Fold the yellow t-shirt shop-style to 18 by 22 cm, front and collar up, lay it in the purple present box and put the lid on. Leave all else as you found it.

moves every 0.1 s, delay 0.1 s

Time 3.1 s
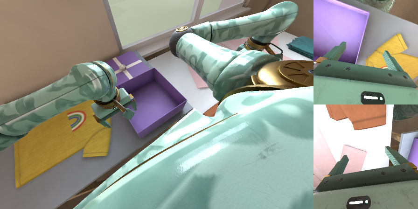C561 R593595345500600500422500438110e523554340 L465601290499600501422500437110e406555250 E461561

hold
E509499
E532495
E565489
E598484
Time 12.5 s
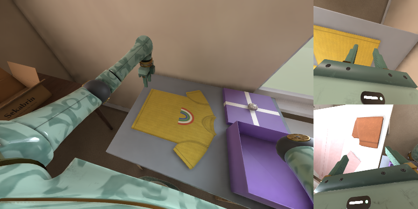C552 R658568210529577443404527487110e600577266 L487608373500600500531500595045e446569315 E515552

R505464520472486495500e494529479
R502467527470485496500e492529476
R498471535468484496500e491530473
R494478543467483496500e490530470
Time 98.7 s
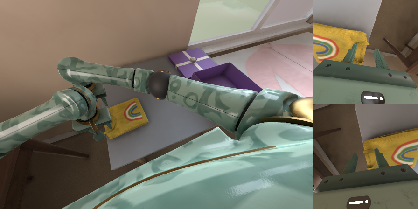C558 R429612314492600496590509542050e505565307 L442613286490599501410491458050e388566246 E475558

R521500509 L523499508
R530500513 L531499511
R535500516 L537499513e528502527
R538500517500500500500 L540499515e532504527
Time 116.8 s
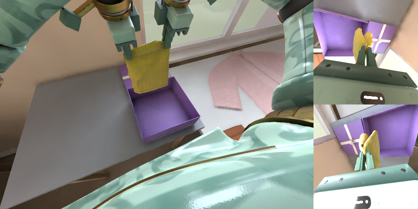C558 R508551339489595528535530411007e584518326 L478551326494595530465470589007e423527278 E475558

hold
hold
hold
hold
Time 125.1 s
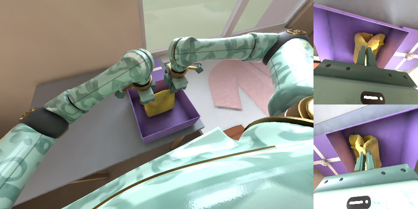C558 R518602330496599511536512408007e593544323 L488602317501599513464488593006e428566274 E475558

R502506494499500499500 L502506494
R503509492 L503508492499501500500
R504511490 L504511490
R504512489499501500500 L504513489499500499500
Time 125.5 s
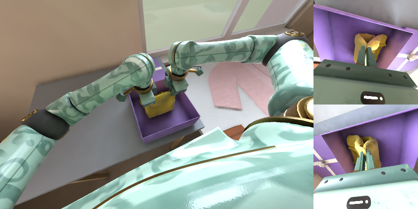C558 R519604328496599511536511408007e594545323 L489604315501599512464489593006e428568273 E475558

R504513488498501500500 L504513488498500499500
R504514488498500499500 L504512488
R505513489 L504513488499500500497e502512494
R505513488498500499500 L504513488498500500500
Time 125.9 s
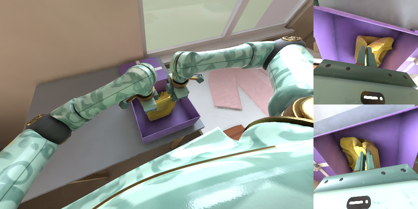C558 R521610323497600509536509407007e595548322 L491610310502599511464491593006e428572271 E475558

R505513488 L504513489
R504514489498500499500 L504513489498501499500
R504513489498500499500 L504514488497500499500
R504513489498500499500 L504513488497500499500
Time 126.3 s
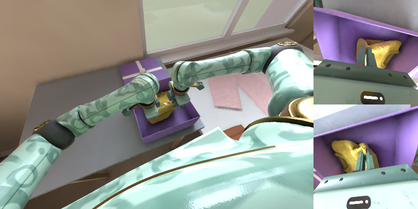C558 R523616318498600506536507407007e596551321 L493616305502600508464493593006e428576268 E475558

R505513488497501499500 L504513488
R505513488497501499500 L504512489498500499500
R504511489497500499500 L504511489497500499500
R504509491 L504509490497501499500
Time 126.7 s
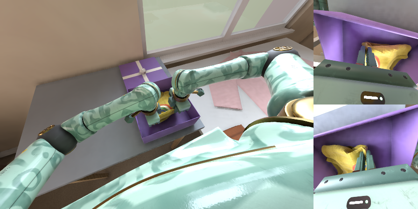C558 R525622313499600503536503407006e596554320 L495622300504600505464496593006e429580266 E475558

R503506493498500499500 L503507492498501499500
R502504495 L502504495
hold
L500500499499500500500
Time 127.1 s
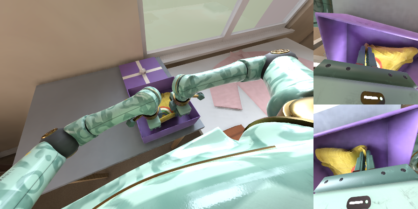C558 R526625310500600500536500407006e596556319 L496625297505600502465499594006e429582265 E475558

Le501503498
R500500499
hold
hold
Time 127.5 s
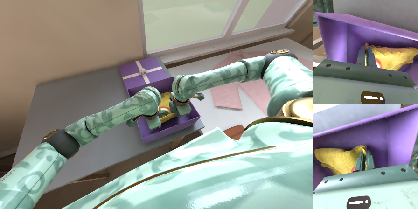C558 R526625310500600500536500407006e596556319 L496625297505600502465500593006e430583264 E475558

R502498496498500500500 L501499496499500499500
R503497493497500499500 L503498492497500499500
R504498489496501498500 L504498489496500498500
R504499487495501498500 L505498487495499498500
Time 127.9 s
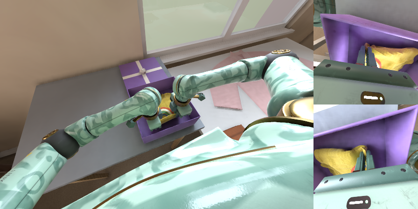C558 R526625308501600498536498407006e597556319 L497625295505600500464502593006e430583264 E475558

R504500486494500498500 L505500486494499498500
R505501487494500498500 L505501487494500498500
R504502489495500498500 L504502489495500498500
R503503491497500499500 L503503491496500498500
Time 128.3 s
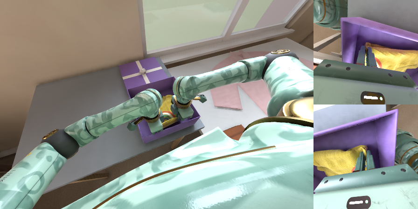C558 R528625303504599490536489407006e597556319 L499625290509599493464510593006e429583264 E475558

R502502495498500499500 L502502495
hold
hold
hold
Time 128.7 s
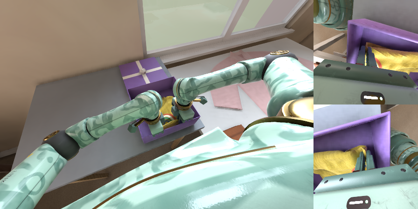C558 R529626301505599487536486408006e597556319 L500626288510599489464514592006e429584263 E475558

hold
R499502501 L499502501
R499504503501500501500 L499504503501501501500
R498505505502500501500 L498505505502501501500
R498505506503500501500 L497505506502500501500
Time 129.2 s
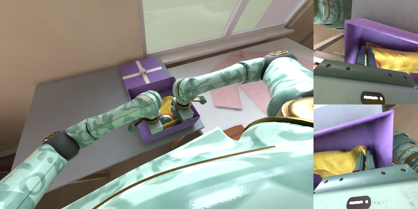C558 R529627301505599488536487408006e597557319 L499627288510599490464513592006e430584263 E475558

R497503508504500501500 L496504508503500501500
R496501509504500502500 L497502509504500501500e502503498
R497501508503500502500 L497500508503500501500e502503498
R498501507502500501500 L497500506502500501500
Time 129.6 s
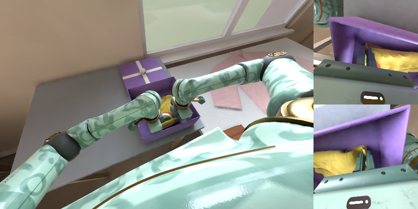C558 R528628305503600493536492407006e597557319 L498628292508600494464508593006e430585262 E475558

R499500504 L498500504502500501500
R499500501501500500500
R500500500
hold
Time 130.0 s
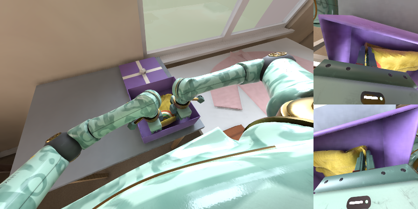C558 R527628307502600495536495407006e597557319 L497628294507600497464505593006e430586262 E475558

R500500500500500500519 L500500499500500500520
R501499498499500500500 L501500498499500500500
R501499497498500499500 L501499497498500499500
R501499496498501499500 L502498496498500499500
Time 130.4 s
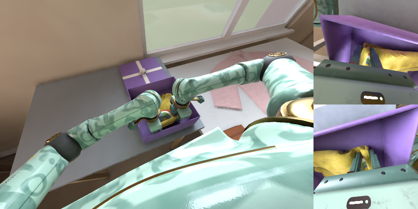C558 R527628306502600495536494407025e597557318 L497628293507600497464506593026e430586262 E475558

R501499496498501499500 L501499496498500499500
R502498496498500499500 L502499496498500499500
R502498496498500499500 L502499496498500499500
L501499497
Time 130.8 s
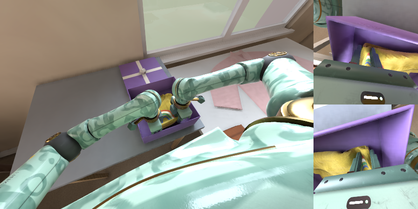C558 R528628305503600492536491407025e596557319 L498628292508599493464509593026e430585262 E475558

L500499499499500500500
hold
hold
L500500499
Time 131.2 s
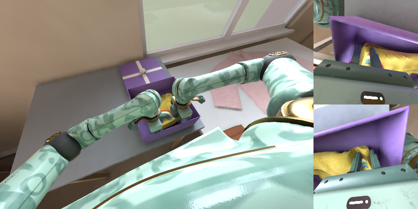C558 R528628304504599491535490407025e597557319 L498628291509599492464511593026e430585263 E475558

hold
R500498498499500500500 L500498498
R500495497 L501495497499500500500
R501490496498500499500 L501490496499501499500
R501485496498500499500 L502484496498501499500
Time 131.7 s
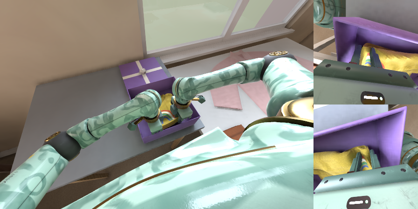C558 R528627304504599490536489407025e597557319 L498627291509599491464511593026e430585263 E475558

R500479498 L501479498499500500500
R500475500501499500500 L500475500501500501500
R499472502503500501500 L499472502503500501500e496481511
R498471504503500502500 L498471504504500501500e497480511
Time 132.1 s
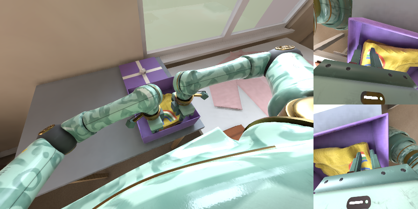C558 R528618303504599489536488407025e597552320 L499618290509599491465512593026e429578267 E475558

R497472506503500501500 L497472507504500501500e497478512
R496473508504500501500 L497473509503500502500e497477512
R496476510503500501500 L495477509503500501500
R498482510502500501500 L494481508502500501500
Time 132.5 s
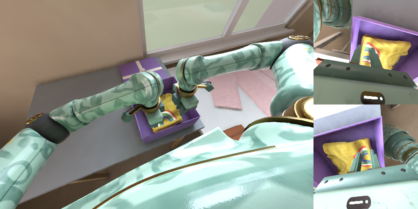C558 R527606306502600494536494407025e598546321 L498606293507600496464506593026e427569272 E475558

R502486512 L490486506501500501500
R507488514 L484488504
R512490517 L478490502
R517491519 L473491500
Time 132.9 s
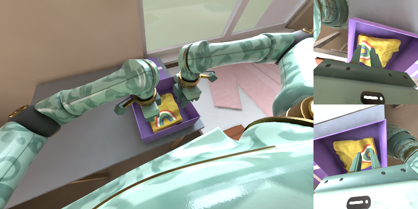C558 R528599311501600496536496407025e600542320 L493599295506600499464503593026e423563274 E475558

R519493519 L471494498e475499490
R519496518 L471496497e476501488
R516498515 L477498497
R511499510 L484499498
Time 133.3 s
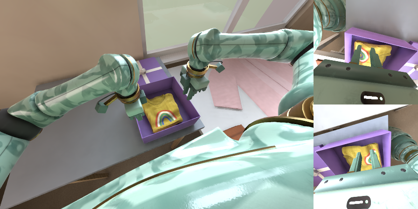C558 R536597320501600496536496407025e607540314 L481596295506600499464503593026e413562270 E475558

R507499506 L491500499
hold
L499499499
L500499499
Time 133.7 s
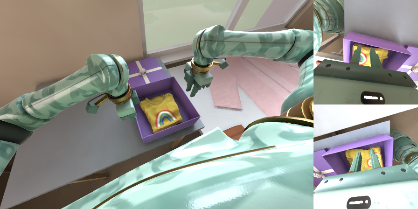C558 R539596323501600496536496407025e610539312 L476596295506600499464503593026e409561268 E475558

R500500499500500500510 L500500500500500500510
R499500500 L500500501
R498500502 L500500503
R497500504501500500500 L500500505500500501500
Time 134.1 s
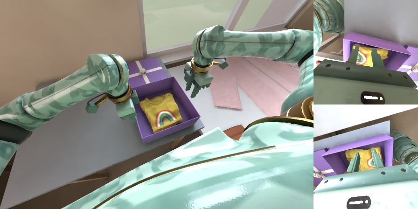C558 R539596323502600496536496407035e610540312 L476596295506600499464504593036e409561268 E475558

R497500505 L500500508
R496501507501500499500 L500501511500500501500
R495502509 L500502513500500502500
R494502511501500499500 L500502515500500502500
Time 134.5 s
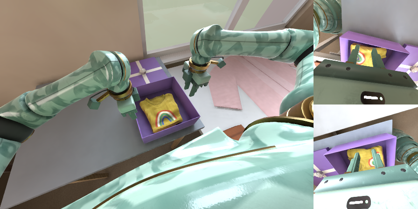C558 R537597325502600497536497407035e608540314 L476597299505600498464503593036e411561269 E475558

R493503513501500499500 L500503518500500502500e511503505
R492505514502500499500 L500505520500500503500e513504505
R492507514502500498500 L500507521500500503500e514503505
R492508515502500498500 L500508521500500503500e515503505
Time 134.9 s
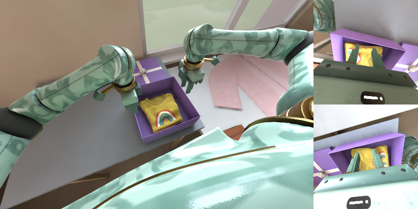C558 R534598331504600499536497407035e604541317 L476598306501600497464503593036e415561271 E475558

R492509514502500498500 L499509521500500503500e515505505
R492511513 L499511519500499504500
R493512512502500499500 L500512516500500504500
R495512510502500498500 L500512513501500503500
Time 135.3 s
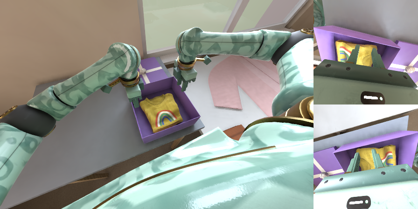C558 R531602337507600501536498407035e598543321 L476602315496600496464502593036e422562273 E475558

R496512507502500498500 L499512510501500503500
R497513506502500498500 L499513508500500503500
R498514504 L499515506500500503500
R498516503501500499500 L499517504500500502500
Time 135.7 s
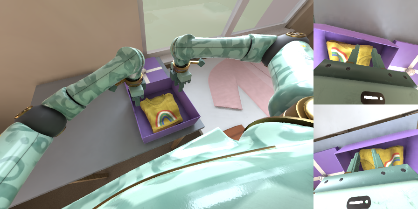C558 R529608341510599503536500407035e594546323 L476608320491600496464501593036e428565274 E475558

R499520502501500499500 L499520502
R499522502501500499500 L499521502500500501500
R499523502501499499500 L500523501500500502500e510515494
R499523501501500499500 L501523501e510515494
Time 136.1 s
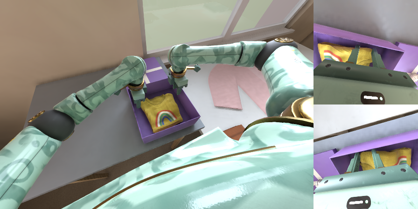C558 R528617342511599504536500407035e592550323 L475617322489599495464500593036e431570273 E475558

R499522500501500499500 L501522501500500501500e508513494
R498519499 L501519501
R497516499 L503516501
R495512498 L506512501
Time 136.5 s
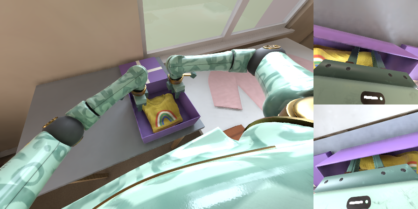C558 R527627342513599505536500407035e589555323 L475627322487599495464500593036e435575271 E475558

R492509496 L508509502
R492505496 L508505503
R493502497500500501500 L507502503501500499500
R494500497 L507500502
